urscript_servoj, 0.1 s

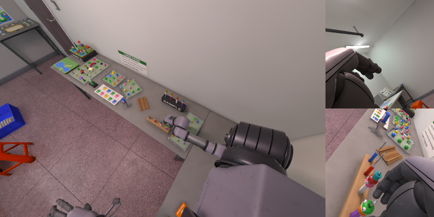R joints -25 13 110 0 -49 21, 340 -351 151, 0 0 -100, 98 -19 0, 28, tips 15 25 125, 22 68 125, 5 68 125, -11 40 66, -27 38 59. L joints -26 8 136 136 32 -134, 443 258 384, 75 26 -61, -59 -17 -79, 96, tips 15 12 123, 26 -105 124, 5 -106 125, -16 -106 122, -40 -102 103. Torso joints 666. Base. Camera 197 -55 983, 28 -42 -87, -83 -55 0
servoj([-0.4390, 0.2324, 1.9199, -0.0050, -0.8598, 0.3644]) # right
rq_move(181) # right
set_thumb([0.015, 0.025, 0.125]) # right
set_index([0.022, 0.068, 0.125]) # right
set_middle([0.005, 0.068, 0.125]) # right
set_ring([-0.011, 0.040, 0.066]) # right
set_little([-0.027, 0.038, 0.059]) # right
servoj([-0.4481, 0.1457, 2.3761, 2.3727, 0.5500, -2.3370]) # left
rq_move(0) # left
set_thumb([0.015, 0.012, 0.123]) # left
set_index([0.026, -0.105, 0.124]) # left
set_middle([0.005, -0.106, 0.125]) # left
set_ring([-0.016, -0.106, 0.122]) # left
set_little([-0.040, -0.102, 0.103]) # left
set_torso([0.666])
set_base([0.000, 0.000, 0.0000])

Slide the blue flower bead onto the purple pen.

servoj([-0.5043, 0.2915, 1.9526, -0.0686, -0.8610, 0.5575]) # right
set_ring([-0.011, 0.041, 0.065]) # right
servoj([-0.4487, 0.1444, 2.3764, 2.3718, 0.5494, -2.3375]) # left
